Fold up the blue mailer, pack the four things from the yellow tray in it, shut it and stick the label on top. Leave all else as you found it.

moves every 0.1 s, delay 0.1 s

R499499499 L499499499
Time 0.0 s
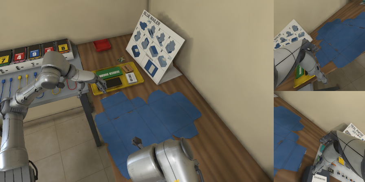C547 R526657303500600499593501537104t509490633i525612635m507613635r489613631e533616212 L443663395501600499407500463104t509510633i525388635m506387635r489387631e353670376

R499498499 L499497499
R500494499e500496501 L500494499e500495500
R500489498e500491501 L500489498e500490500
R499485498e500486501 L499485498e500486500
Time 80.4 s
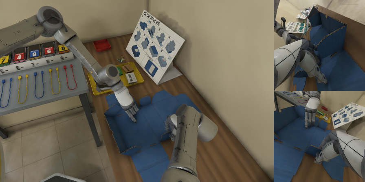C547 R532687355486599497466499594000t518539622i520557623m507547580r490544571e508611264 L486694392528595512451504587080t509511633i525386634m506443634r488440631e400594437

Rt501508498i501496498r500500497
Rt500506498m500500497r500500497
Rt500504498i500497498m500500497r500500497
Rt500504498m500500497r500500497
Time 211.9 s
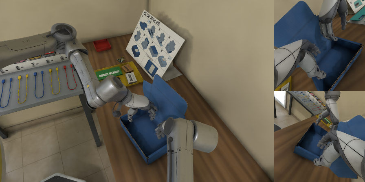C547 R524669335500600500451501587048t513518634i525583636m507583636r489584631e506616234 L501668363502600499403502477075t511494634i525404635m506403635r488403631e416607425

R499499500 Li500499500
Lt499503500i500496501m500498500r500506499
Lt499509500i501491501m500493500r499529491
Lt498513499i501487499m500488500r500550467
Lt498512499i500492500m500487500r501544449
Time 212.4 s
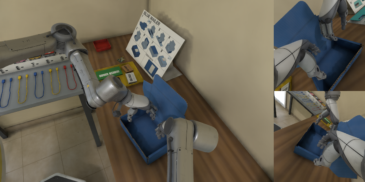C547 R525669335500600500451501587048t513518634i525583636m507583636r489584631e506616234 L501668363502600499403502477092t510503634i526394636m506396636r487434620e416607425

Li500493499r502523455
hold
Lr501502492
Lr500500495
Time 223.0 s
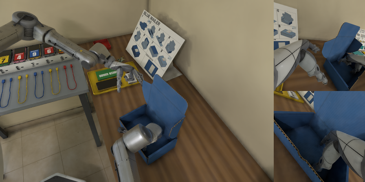C547 R510694351501600500559500581053t511502633i515595635m507547580r489544571e498637242 L491662404530560426407499462104t509510633i526389635m507387635r489456571e370609445

Rt501507501i502502501 L506502493
Rt501507501
Rt501508501
Rt501508501
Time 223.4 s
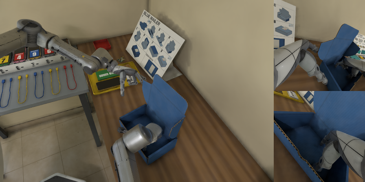C547 R510694351501600500559499581053t511503633i515596635m507547580r489544571e498637242 L493663401532556424408499461104t509510633i526389635m507387635r489456571e371612445

Rt502509501i503502501
L502500499
Rt502510501 L504501499
Ri503502500
Rt501507501i502500500
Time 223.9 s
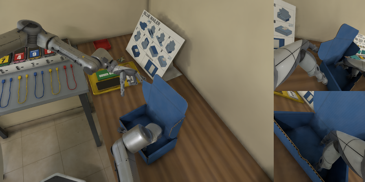C547 R510694351501600500559499580052t511503633i516596636m507547580r489544571e498637241 L494663401532556424408499461104t509510633i526389635m507387635r489456571e371612444

Rt501510500i501495500m500500498r500500498
Rt501513500i501490500m500500496r500500497
Rt501510501i501493501r500500497
Rt501508501i501495501m500500497r500500497 L492500494500499500500
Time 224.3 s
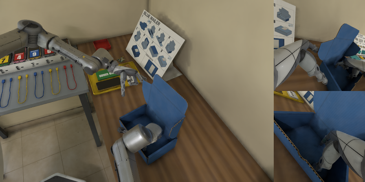C547 R510694351501600500559500581053t511503633i515596635m507547577r489544569e498637242 L494663401532556424408499461104t509510633i526389635m507387635r489456571e371612444

Rt501507501i501497501m500500497r500500497 L480500487
Rt501507501r500501497 L475501482500498500500
Rt501506500i501499500m500500499r500501499 L478500478499496500500
Rm500500501r500500501 L486500474499494500500
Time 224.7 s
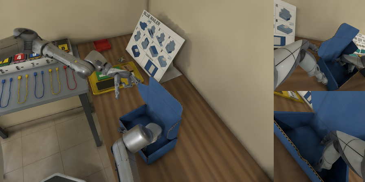C547 R510694351501600500559499581053t511502633i515595635m507547574r489544565e498637241 L485663395534557425409499458104t509510633i525387635m507387635r489456571e360625442

Rm500500502r500499502 L493501471500492499500
Rt500505501i501499501m500500502r500499502 L501501471500491499500
Ri501499501m500500502r500500502 L508501472499491500500
Rt500504501m500500502r500500502 L515501471499490500500
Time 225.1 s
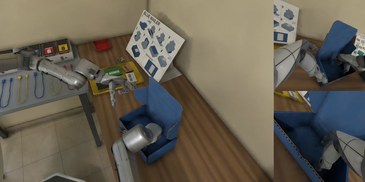C547 R510694351501600500559500581053t511502633i515595635m507547576r489544568e498637242 L484663384544556430416499446104t509510633i525388635m507387635r489456571e357645431

L518502471500488500500i502500500
L521502474500487500500e525539463
Rm500500501r500500501 L525501476500487500500e530533462
Ri501500500 L529501480500486500500e534528462
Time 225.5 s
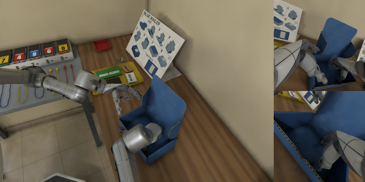C547 R510694351501600500559499581053t511502633i515595635m507547578r489544569e498637242 L493663375557556440428500431104t509510633i526388635m507387635r489456571e366662416

L531501485500486500500
L529501491500489500500
L524501496500493500500i501497499
Ri501500501 L505500499500499500500
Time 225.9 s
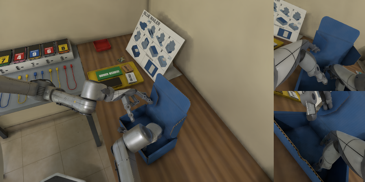C547 R510694351500600500559500581053t511502633i515596635m507547579r489544570e498637242 L504663371566556450440499420104t509510633i526390636m507387635r489456571e378669404

L483500499500506500500
L470500498500509500500i500496498e471493521
L467501498500510500500i500496498
L477502498500507500500
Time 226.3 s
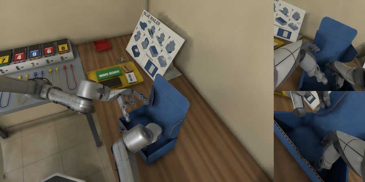C547 R510694351501600500559500581053t511502633i515595635m507547579r489544570e498637242 L494663370561556444433500426104t509510633i526389635m507387635r489456571e369667410

L491501498i500495498
L499501498499502501500
hold
L501501500i500495498
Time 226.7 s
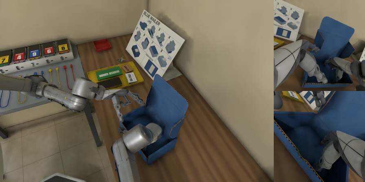C547 R510694351501600500559500581053t511502633i515595635m507547579r489544570e498637242 L491663370559556442430499428104t509510633i526389635m507387635r489456571e366666412

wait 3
Li501495498
L501501501
Li501494497
hold
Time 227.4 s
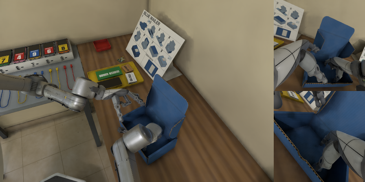C547 R510694351501600500559499581053t511502633i515595635m507547579r489544570e498637242 L491663370559556442430499428104t509510633i526387635m507387635r489456571e366666412

hold
R498508496 L493497500505505504500t501495501i500500499m500503500
R497494496t500499501i501506501m500500501 L486494500510510507500t501492501i500505500m500506500
R498476498501500500500t498490500i501511500r500500501e507486497 L483490499512513509500t502489500i500509500m500509500
R499459499t498485499i501513499m500500502e511476498 L480488498513513509500t502489500i500510500m500510500
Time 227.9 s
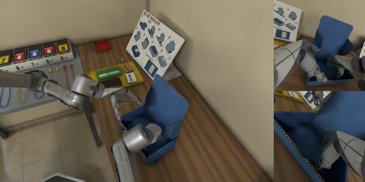C547 R510693350500600500559501580054t511503634i516600636m507547579r489544570e500635240 L488662370550565442424500435097t510504634i525391636m507392635r489456571e367657421

R499453498i500510498m500500501r500500501e512473500 L479488499513512510500t502490500i500509500m500511500
R500455497 L480490502513510511500t501495500i500510500m500511500
R504459489502502502500 L484492509514506511500t501495500i500505500m500505500
R509462480505506505500 L487494516515501512500t501496500i500505500m500505500
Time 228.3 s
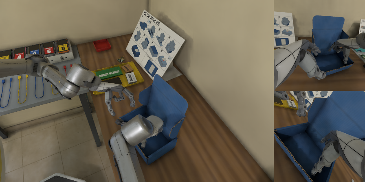C547 R510674350500600501559499580073t509490633i516612634m507547580r489544571e504624238 L479659371532581450415500447073t511493634i525404635m507405635r489456571e370642432

R513468470507509508500 L488495520516497512500t500499500i500501500m500501500
R514475465509511509500 L489496521516495511500t500490500i500506500m500506500r500500499e515472511
R515480462509512510500 L490496523516494511500t500499500i500501500m500501500r500501500
R515482462509512510500 L491496524516494511500t500496500i500502500m500502500
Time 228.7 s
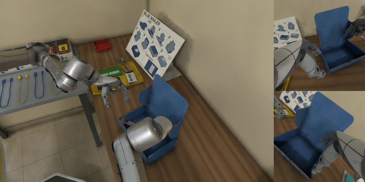C547 R515661338490599513570497571074t509490633i516612634m507547580r489544571e502618220 L474658381520593470418499443062t512487634i525409635m507409635r489456571e376630437

R515483463509512510500e488484459 L491498526516494511500t500503500m500499500r500500501
R514484463509512510500 L492500530516495511500
R513485466509511509500 L496503538515498510500
R512487472507510507500 L502507546513501508500
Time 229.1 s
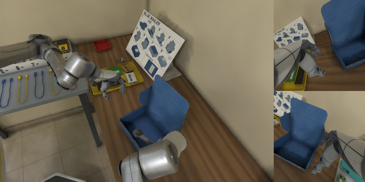C547 R521654323480594529582500558074t509490633i516612634m507547580r489544571e495612203 L471658393506600493422500437063t512488634i525409635m507409635r489457572e380623439

R507492484504506504500 L509510550508505505500
L514513552503508502500e482487509
L517514554501510500500e482488508
L518514554500511499500
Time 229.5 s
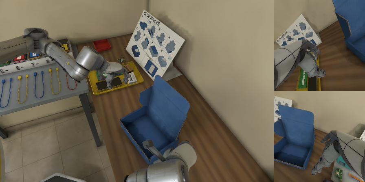C547 R524651317477591535586501552074t509490633i516612634m507547580r489544571e493610198 L475663415499600502417501444064t512489634i525409635m507409635r489456572e374617443

L517514552500511498500
L516514552500511498500
L517514552500511498500
L517513552500510498500
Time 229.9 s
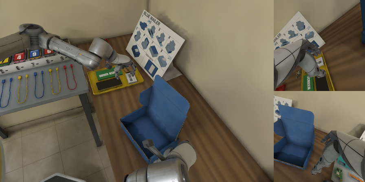C547 R524651317477591535586501552074t509490633i516612634m507547580r489544571e493609198 L482669437499600502409500458064t512489634i525409635m507409635r489456572e372614444

L514511545500509498500
L510509535500507499500
L506505519501504499500
L502501506
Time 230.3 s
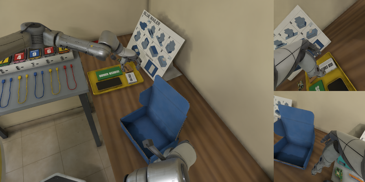C547 R524651317477591535586501552074t509490633i516612634m507547580r489544571e493610198 L488674455500600502405500469064t512489634i525409635m507409635r489456572e376613443

hold
hold
hold
hold
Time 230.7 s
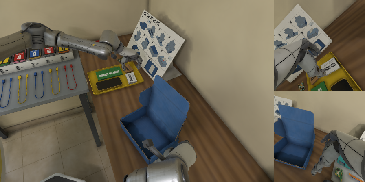C547 R524651317477591535586501552074t509490633i516612634m507547580r489544571e493609198 L488675455501600502405502470064t512489634i525409635m507409635r489456572e375614443

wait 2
R498499498 L498498498
hold
L498498499
R499499499
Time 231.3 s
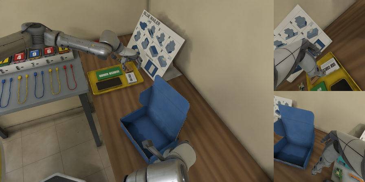C547 R524651317477591535586501552074t509490633i516612634m507547580r489544571e493609198 L488674455501600503405502470064t512489634i525409635m507409635r489456572e375614443

hold
hold
hold
hold
hold
hold
hold
L499499499
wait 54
L499512499
L499525498e504513495
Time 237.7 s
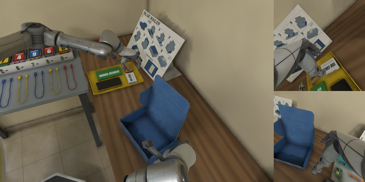C547 R524651317477591535586501552074t509490633i516612634m507547580r489544571e493609198 L488676455501600503405502470064t512489634i525409635m507409635r489456572e375615443

L498530498e505514495
L498529499
L499526499
L499522499
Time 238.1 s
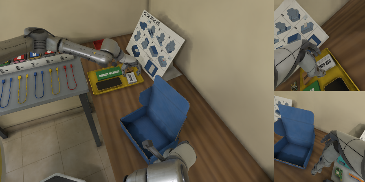C547 R524651317477591535586501552074t509490633i516612634m507547580r489544571e493609198 L488688454501600502405501470064t512489634i525409635m507409635r489456572e376621441

L499513499
hold
hold
hold
L499499500500501500500
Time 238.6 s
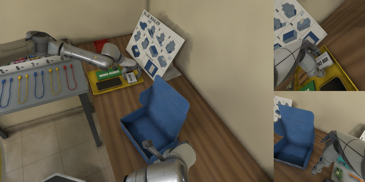C547 R524651317477591535586501552074t509490633i516612634m507547580r489544571e493609198 L488692454501600502405502470064t512489634i525409635m507409635r489456572e376623440

hold
hold
L499498499
hold
Lt500498500i500502500m500502500
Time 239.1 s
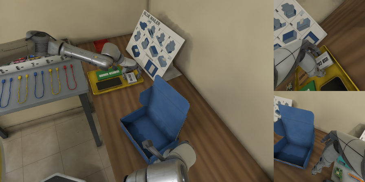C547 R524651317477591535586501552074t509490633i516612634m507547580r489544571e493609198 L488692454501600502404501471064t512489634i525409635m507409635r489456572e376622440

Lt501495500i500505500m500505500
Li500505500
Lt501495500i500505500m500505500
Lt501496500i500505500m500505500
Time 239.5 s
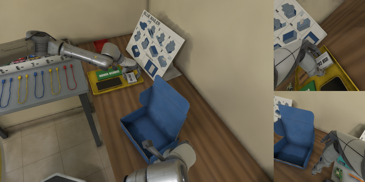C547 R524651317477591535586501552074t509490633i516612634m507547580r489544571e493609198 L488692454501600502404501471055t513485634i525414635m507414635r489456572e377622440

Lt501496500i500505500m500505500
Lt500501500i500505500m500505500
Lt500497500i500501500m500501500
Lt501489499i500503500m500503499r500500497
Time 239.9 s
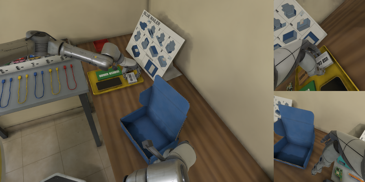C547 R524651317477591535586501552074t509490633i516612634m507547580r489544571e493609198 L488692454501600502404501471050t513484634i526418636m507418635r489456572e377622440

Lt501481497i499505499m500505498
Lt501482497i499507499m500507498r500500497
Lt501482497i499510498m499510498r500500497
Lt501483497r500500497
